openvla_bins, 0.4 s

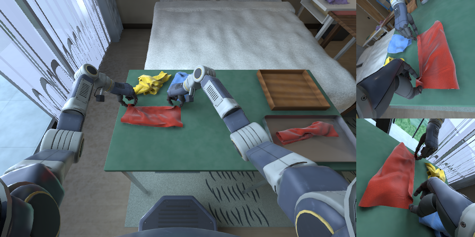R -11 -71 803, 0 55 83, -95 -25 17, 15, tips 15 26 125, 15 68 125, 7 44 74, -10 40 66, -21 39 60. L -242 -74 805, 0 55 84, -95 27 -18, 15, tips 15 -26 124, 15 -68 125, 6 -43 74, -10 -40 66, -22 -39 60. Base. Head 0 57. Camera 1452, 0 -56 -83

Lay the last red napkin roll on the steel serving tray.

127 121 114 127 129 129 40 128 128 128 128 128 128 128 128 128 128 128 128 128 128 128 125 120 114 128 128 128 40 128 128 128 128 128 128 128 128 128 128 128 128 128 128 128 128 128 128 128 128
